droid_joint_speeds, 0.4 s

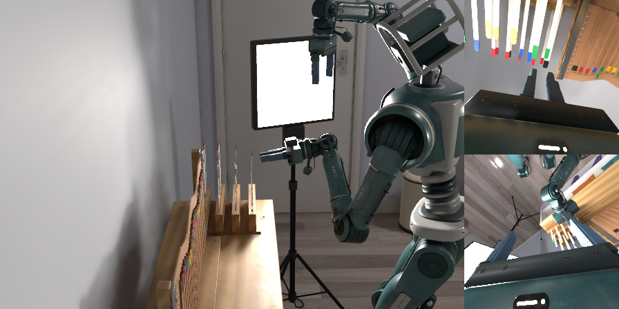R joints 145 12 -103 83 -37 97 -112, 352 -6 427, 0 0 -100, 0 100 0, 110. L joints 18 3 -43 119 -59 -90 51, 492 137 179, 86 48 -17, -48 88 0, 21. Torso joints 432. Base. Camera -302 1728 849, 47 -81 -35, -87 -49 -3

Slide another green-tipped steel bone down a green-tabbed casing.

[0.00, 0.00, 0.00, 0.00, 0.00, 0.00, 0.00, 0.00, 0.05, -0.01, 0.04, -0.36, 0.03, 0.19, 0.26, 0.81, 0.000, 0.000, 0.000, 0.000]
